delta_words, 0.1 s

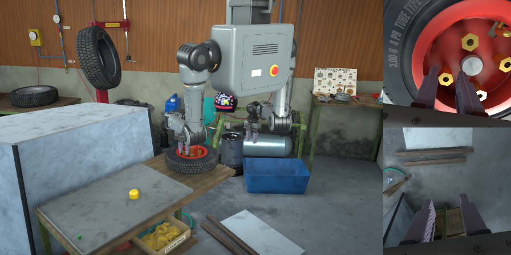R 363 724 1698, 0 100 1, 68 1 -74, 40. L -46 717 1527, 0 100 0, 92 0 -39, 30. Base. Camera 837, 0 35 94, 100 1 0

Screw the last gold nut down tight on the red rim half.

R left 1 L left 2 away 1 tipaway 0 open 7 B500500500
